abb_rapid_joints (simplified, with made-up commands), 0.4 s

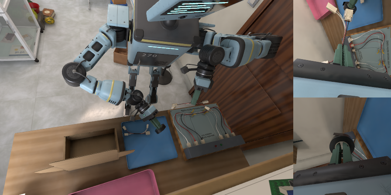R joints 104 38 -106 118 -14 -41 0, 544 -16 154, 73 63 -27, -13 -26 -96, 6. L joints 152 33 -101 117 -90 77 -31, 490 96 356, 53 -6 -85, -76 41 -50, 3. Torso joints 416. Base. Camera 772 -244 860, -50 21 -84, 8 98 19
T_ROB_R: MoveAbsJ [103.8,38.2,-105.9,117.8,-13.6,-40.9,-0.3], v10, fine, tool0;
T_ROB_R: g_MoveTo 6.4;
T_ROB_L: MoveAbsJ [152.4,32.7,-100.9,116.9,-89.8,77.3,-30.8], v10, fine, tool0;
T_ROB_L: g_MoveTo 2.9;
Set_torso [416.0];
Set_base [0.0,0.0,0.0];

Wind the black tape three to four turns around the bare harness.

T_ROB_R: MoveAbsJ [86.9,40.3,-93.4,113.8,-56.4,-29.0,11.7], v200, fine, tool0;
T_ROB_R: g_MoveTo 30.0;
T_ROB_L: MoveAbsJ [152.6,32.7,-100.8,116.9,-89.7,77.4,-30.8], v10, fine, tool0;
T_ROB_L: g_MoveTo 0.0;
Set_base [0.1,0.1,0.0];
